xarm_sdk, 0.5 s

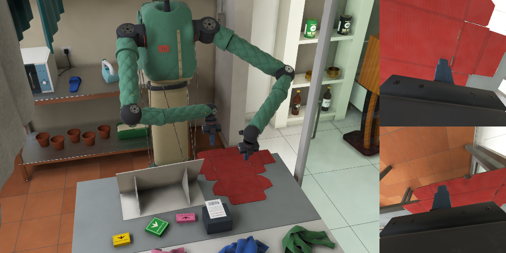R 478 182 826, 29 0 -96, 0 100 0, 0. L 665 331 830, -24 0 -97, 0 100 0, 0. Base. Camera 2221 -292 2138, -82 16 -55, 20 98 -2
right.set_servo_cartesian([478.3, 182.2, 825.7, 180.0, 16.7, 179.9])
right.set_gripper_position(0)
left.set_servo_cartesian([664.6, 330.9, 829.6, -179.8, -13.7, 180.0])
left.set_gripper_position(0)
base.move(0.0, 0.0, 0.0)

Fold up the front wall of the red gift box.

right.set_servo_cartesian([459.2, 197.7, 813.7, 180.2, 17.8, 180.0])
left.set_servo_cartesian([658.6, 313.6, 829.7, -180.1, -18.2, 180.0])
left.set_gripper_position(3)
base.move(0.1, 0.0, 0.0)
